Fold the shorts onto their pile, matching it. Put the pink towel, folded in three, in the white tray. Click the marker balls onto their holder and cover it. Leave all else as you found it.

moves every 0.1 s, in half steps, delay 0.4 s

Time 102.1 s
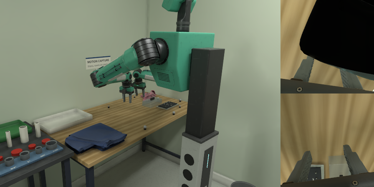C516 R503631708513597522413501549059e588587675 L479633668505599509587500452047e441565578

B554459482
B552461482
B550462483
B548464484
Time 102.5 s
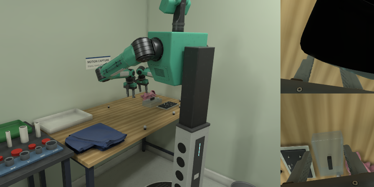C516 R511631742514597521416501554059e594587704 L485633704506599508585500447047e441565616

B545466485
B541469486
B538471487
B535474488
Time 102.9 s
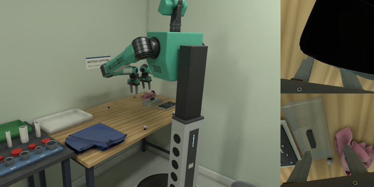C516 R520631773515597520419501558059e600587731 L492633736506600508582500442047e443565651

B530477489
L499498496 B526481491
B522484493
B517487494
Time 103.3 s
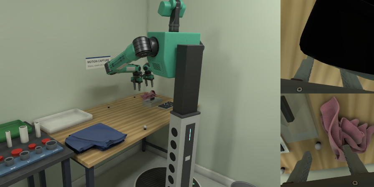C516 R528631798516597520421501562059e606587752 L498633762506600508579500439047e446565678

B512491496
B508495498
hold
hold
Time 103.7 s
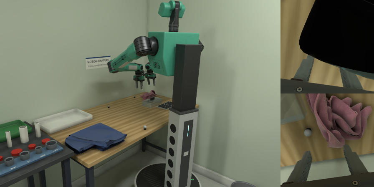C516 R534631813517597519423501564059e611587765 L503633778506600508577500437047e448565696

hold
hold
hold
hold
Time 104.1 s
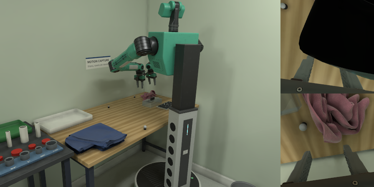C516 R535631818517597519424501564059e612587769 L504633783507600507577500436047e449565702

hold
hold
R507506503 L504510499500500500497
R517516511 L511524504
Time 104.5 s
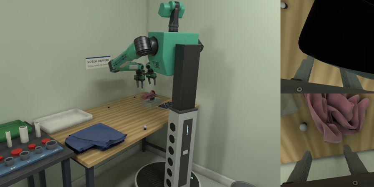C516 R535630818517597519423501564059e612587769 L504633783507599508577500436047e449565702

R525528522 L518538511
R532534526 L523548514
R537540529 L526554515
R537542531502498502500 L527558515502498500500
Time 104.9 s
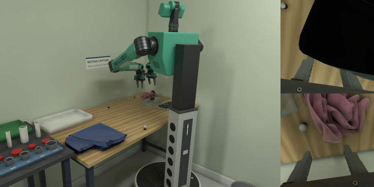C516 R536631818517597519423501564059e612587769 L504634783507599508577500436044e450565702

R535540530 L525554513
R529534525 L520546510
R522524518 L516534507
R515514511 L509524504
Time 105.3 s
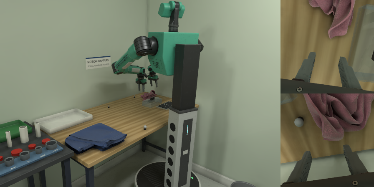C516 R542639824517597519423501564059e616587769 L509644787507600507577499436044e457569704

R507506505 L504512501
L502502498
hold
hold
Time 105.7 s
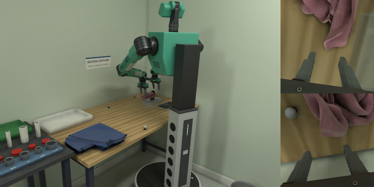C516 R548647830516597520423500564059e619587768 L514654789507599507577499436044e466574706

hold
hold
hold
hold
hold
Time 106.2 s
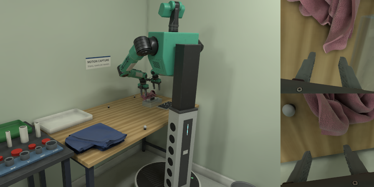C516 R549648831516597520423500564059e619587768 L515656790507599508577500437044e467575707

R500496492503500504500
R503498483506498509497 L500498498
R507500476509498514500
R509500474512500518495 L500500500
R505502474512500520500 L500502500
R504506479515498522497 L498506500
R501508484515498523500 L498508498
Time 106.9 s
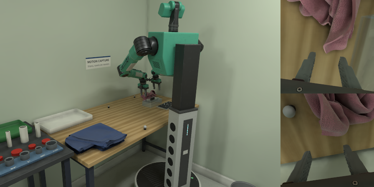C516 R549648829513597522423496563058e622588767 L514656790507599508577500437044e467575707

R497508484515498523497 L498508498
R498506488515498523500 L498508500
R496508491515498523497 L498510500502500502500
R495510495515498523500 L500512500
